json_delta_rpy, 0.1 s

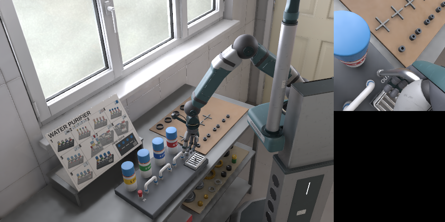R 119 499 111, -40 44 -80, 53 -60 -60, 41, tips 15 18 124, 22 74 125, 5 75 125. Base. Camera -1021 770 1166, 81 -13 -57, -20 -98 -6

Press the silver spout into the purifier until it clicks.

{"arm": {"position": {"x": 0.4, "y": -0.1, "z": 4.4}, "rotation": {"roll": -0.3, "pitch": 0.0, "yaw": -0.7}, "grip": 0.40, "thumb": {"thumb_x": -0.1, "thumb_y": 1.7, "thumb_z": 0.5}}}
